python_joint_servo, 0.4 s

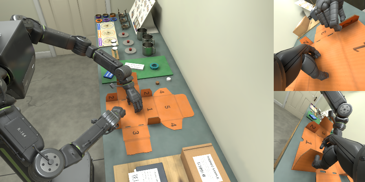R joints 42 43 -69 97 81 -35 -35, 467 -60 38, 7 21 -98, 32 92 22, 14, tips 16 22 89, 14 60 92, 5 36 63, -8 34 56, -18 33 50. L joints 52 23 -73 71 72 -44 -24, 556 24 14, 0 -1 -100, -46 89 -1, 57, tips 12 -3 104, 17 -72 105, 4 -72 105, -10 -74 102, -23 -74 92. Torso joints 830. Base. Camera 492 -759 889, 8 72 -69, 99 -13 -2
right.servo_j([0.725, 0.743, -1.209, 1.699, 1.411, -0.619, -0.614])
right.gripper.move(0.014)
right.move_thumb(0.016, 0.022, 0.089)
right.move_index(0.014, 0.060, 0.092)
right.move_middle(0.005, 0.036, 0.063)
right.move_ring(-0.008, 0.034, 0.056)
right.move_little(-0.018, 0.033, 0.050)
left.servo_j([0.914, 0.400, -1.276, 1.240, 1.251, -0.770, -0.412])
left.gripper.move(0.057)
left.move_thumb(0.012, -0.003, 0.104)
left.move_index(0.017, -0.072, 0.105)
left.move_middle(0.004, -0.072, 0.105)
left.move_ring(-0.010, -0.074, 0.102)
left.move_little(-0.023, -0.074, 0.092)
torso.move(0.830)
base.move(0.000, 0.000, 0.000)

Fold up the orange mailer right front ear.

right.servo_j([0.696, 0.645, -1.233, 1.603, 1.360, -0.573, -0.622])
right.gripper.move(0.016)
right.move_thumb(0.015, 0.019, 0.091)
right.move_middle(0.006, 0.036, 0.062)
right.move_ring(-0.008, 0.034, 0.055)
left.servo_j([0.900, 0.386, -1.279, 1.201, 1.262, -0.755, -0.444])
left.gripper.move(0.054)
left.move_thumb(0.012, -0.006, 0.105)
left.move_index(0.017, -0.073, 0.105)
left.move_middle(0.003, -0.072, 0.105)
left.move_little(-0.023, -0.076, 0.091)
base.move(0.000, 0.000, -0.001)
